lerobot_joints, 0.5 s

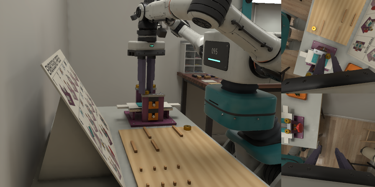R joints 152 70 -118 119 -57 108 -132, 313 -325 993, 0 0 -100, 1 -100 0, 60. L joints 118 17 -98 96 -63 89 15, 406 29 927, 0 0 -100, 87 49 0, 24. Torso joints 219. Base. Camera 602 975 1122, -18 -96 -21, -98 18 2
{"right_j1.pos": 152.3, "right_j2.pos": 69.9, "right_j3.pos": -118.0, "right_j4.pos": 118.5, "right_j5.pos": -57.0, "right_j6.pos": 108.1, "right_j7.pos": -131.7, "right_grip.pos": 47, "left_j1.pos": 118.2, "left_j2.pos": 17.4, "left_j3.pos": -97.8, "left_j4.pos": 95.9, "left_j5.pos": -63.4, "left_j6.pos": 88.8, "left_j7.pos": 15.4, "left_grip.pos": 18, "t1.pos": 219.3, "forward.pos": 0.0, "left.pos": 0.0, "turn_left.pos": 0.0}

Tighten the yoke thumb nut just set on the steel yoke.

{"right_j1.pos": 152.3, "right_j2.pos": 69.9, "right_j3.pos": -118.0, "right_j4.pos": 118.5, "right_j5.pos": -57.0, "right_j6.pos": 108.1, "right_j7.pos": -131.8, "right_grip.pos": 47, "left_j1.pos": 111.4, "left_j2.pos": 17.8, "left_j3.pos": -89.9, "left_j4.pos": 95.8, "left_j5.pos": -69.1, "left_j6.pos": 94.6, "left_j7.pos": -49.9, "left_grip.pos": 0, "t1.pos": 219.3, "forward.pos": 0.1, "left.pos": -0.1, "turn_left.pos": 0.0}
